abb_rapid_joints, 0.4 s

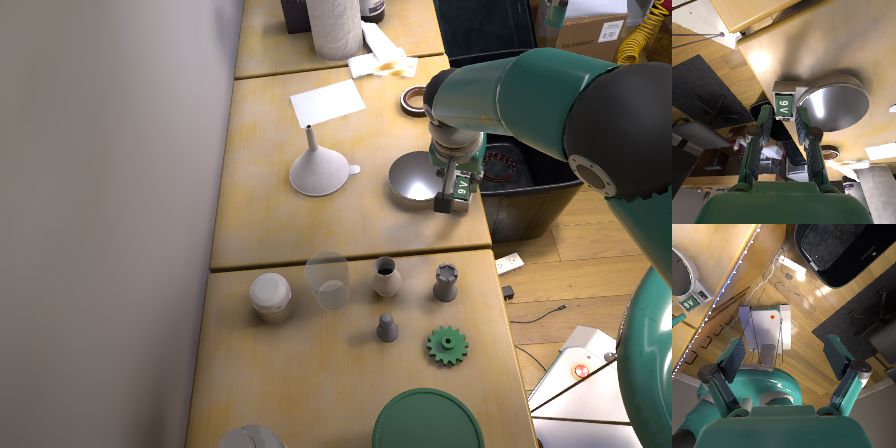R joints -10 28 79 -20 78 16, 524 -197 224, 0 0 -100, 0 -100 0, 96. L joints -11 38 99 -9 42 129, 521 80 72, 5 -26 -97, 93 38 -5, 30. Torso joints 538. Camera 244 546 735, 47 -34 -82, -72 -68 -13
T_ROB_R: MoveAbsJ [-10.3,27.8,79.1,-20.2,77.6,15.5], vmax, fine, tool0;
T_ROB_R: g_MoveTo 96.0;
T_ROB_L: MoveAbsJ [-10.6,37.9,98.7,-8.6,41.8,128.8], vmax, fine, tool0;
T_ROB_L: g_MoveTo 30.2;
Set_torso [538.2];

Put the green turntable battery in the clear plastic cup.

T_ROB_L: MoveAbsJ [-10.5,38.4,98.6,-8.7,41.1,130.9], vmax, fine, tool0;
